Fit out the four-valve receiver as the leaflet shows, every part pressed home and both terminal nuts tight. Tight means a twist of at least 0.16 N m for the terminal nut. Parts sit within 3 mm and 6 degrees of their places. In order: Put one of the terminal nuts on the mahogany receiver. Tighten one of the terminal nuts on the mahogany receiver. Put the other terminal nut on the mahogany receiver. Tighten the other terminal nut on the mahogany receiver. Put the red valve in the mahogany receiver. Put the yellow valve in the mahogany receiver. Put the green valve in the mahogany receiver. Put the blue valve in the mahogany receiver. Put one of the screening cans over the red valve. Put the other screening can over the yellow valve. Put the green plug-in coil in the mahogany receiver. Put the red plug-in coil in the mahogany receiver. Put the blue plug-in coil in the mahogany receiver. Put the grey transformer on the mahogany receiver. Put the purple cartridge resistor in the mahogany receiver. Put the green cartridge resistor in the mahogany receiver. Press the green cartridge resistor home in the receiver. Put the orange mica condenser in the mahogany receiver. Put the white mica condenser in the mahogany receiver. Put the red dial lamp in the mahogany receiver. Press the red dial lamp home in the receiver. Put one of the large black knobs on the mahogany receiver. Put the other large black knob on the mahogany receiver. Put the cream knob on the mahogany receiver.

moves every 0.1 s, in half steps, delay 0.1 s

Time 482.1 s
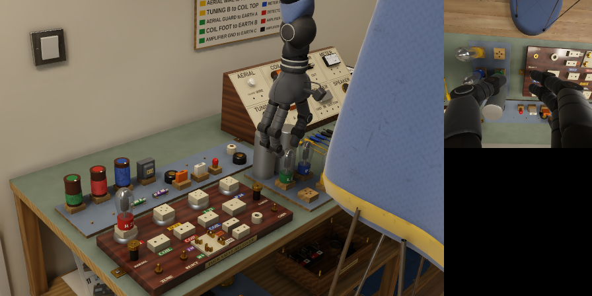C526 R543626514499600499426499432045t500465676i515533678m485533678e612498586

R602508552
R597514550
R574518536e614514483
R549520523
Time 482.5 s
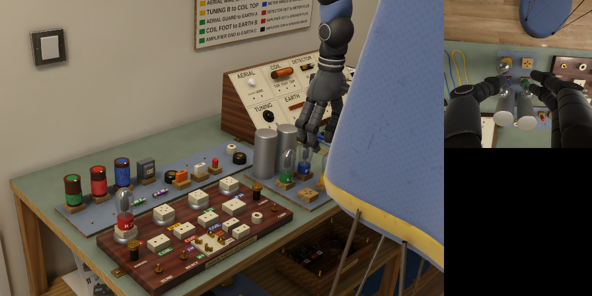C526 R566629526499600499426499432045t500465676i515533678m485533678e646501584

R521512510
R504504501501502498500
hold
hold
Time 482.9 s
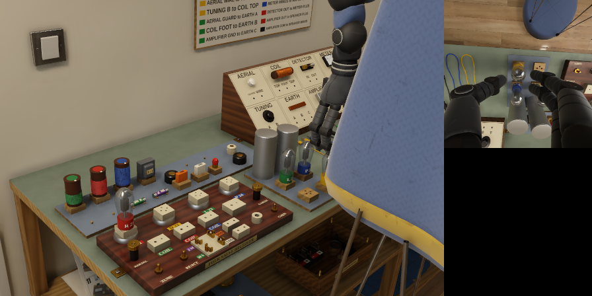C526 R573632530500600499426499433045t500465676i515533678m485533678e655502582

hold
hold
hold
hold
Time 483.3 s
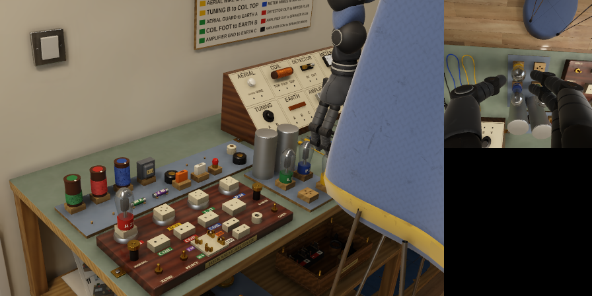C526 R573632530500600500426500433045t500465676i515533678m485533678e655502582

hold
hold
R498496496
hold
hold
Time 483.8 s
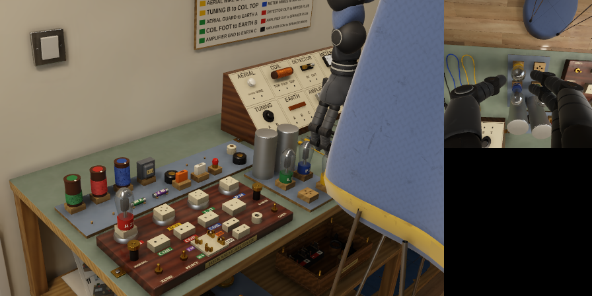C526 R572632530500600500426500433045t500465676i515533678m485533678e655502583

hold
R500520497
R500542497503498500500
R500550497
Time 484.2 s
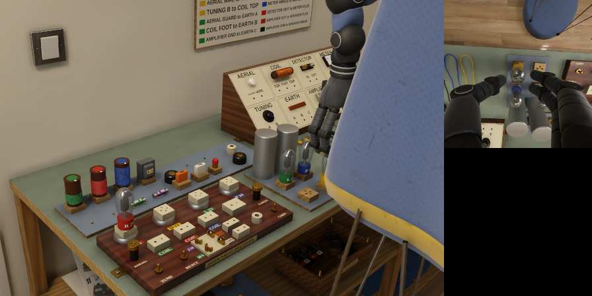C526 R572635529500600500426500433045t500465676i515533678m485533678e654503583

R500540497
R501522496
hold
hold
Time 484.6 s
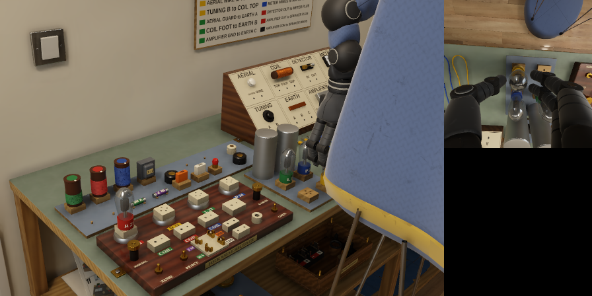C526 R572643530500600501426501432045t500465676i515533678m485533678e651509583

hold
Rt500504500i500496500m500496500
Ri500495500
Rt500505500i500495500m500496500
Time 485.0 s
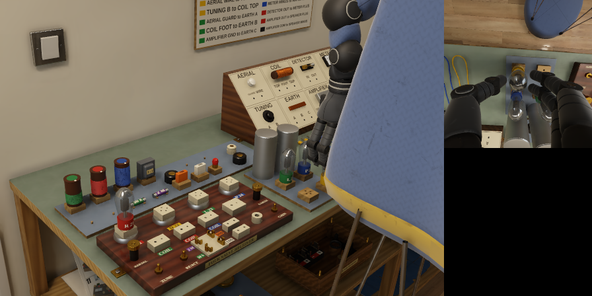C526 R572642529500600501427500432041t500467676i515531678m485531678e652509583

R500498497t500504500i500495500m500496500
Rt500504500i500495500m500496500
Rt500499500i500495500m500496500
Rt500499500i500501500m500496500
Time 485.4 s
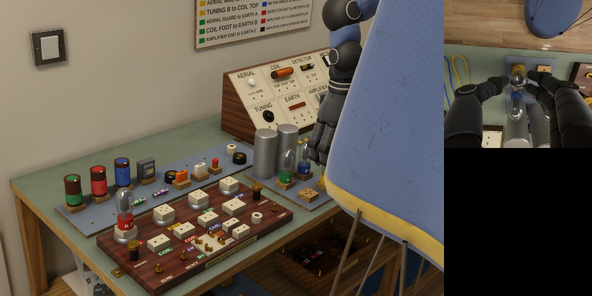C526 R572642530500600501426500432033t500471677i515527678m485527678e652509583

Ri500501500m500496500
Ri500499500m500501500
Rt500505499i500495499m500498499
Rt500508498i500493498m500496499
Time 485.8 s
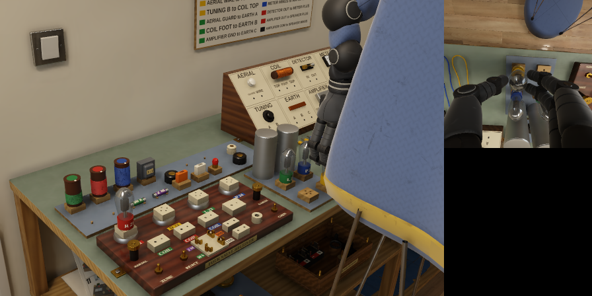C526 R572642530500600501427500432033t500469677i515526678m485525678e652509583

Rt500506498i500495498
Rt500506498i500494498m500495499
R500492497t500507498i500493498m500494498
R500488497t500508498
